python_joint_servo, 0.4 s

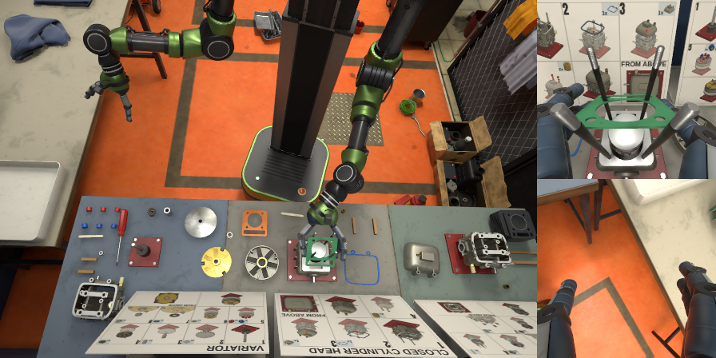R joints 62 6 97 28 -107 32, 363 -613 187, 34 -38 -86, -14 -92 36, 126, tips 0 -75 146, 12 74 147, -12 74 147. L joints 1 -5 88 57 -32 39, 631 210 174, 86 25 -44, 23 -97 -9, 85, tips 0 48 145, 12 -62 148, -12 -46 147. Torso joints 792. Base. Camera 847 74 1080, -40 -8 -91, -29 95 4
right.servo_j([1.085, 0.107, 1.690, 0.488, -1.875, 0.553])
right.gripper.move(0.126)
right.move_thumb(0.000, -0.075, 0.146)
right.move_index(0.012, 0.074, 0.147)
right.move_middle(-0.012, 0.074, 0.147)
left.servo_j([0.010, -0.088, 1.538, 0.990, -0.557, 0.686])
left.gripper.move(0.085)
left.move_thumb(0.000, 0.048, 0.145)
left.move_index(0.012, -0.062, 0.148)
left.move_middle(-0.012, -0.046, 0.147)
torso.move(0.792)
base.move(0.000, 0.000, 0.000)

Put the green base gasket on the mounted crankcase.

left.servo_j([0.010, -0.094, 1.594, 0.928, -0.583, 0.759])
left.gripper.move(0.083)
left.move_thumb(0.000, 0.047, 0.145)
left.move_index(0.012, -0.061, 0.148)
left.move_middle(-0.012, -0.044, 0.147)
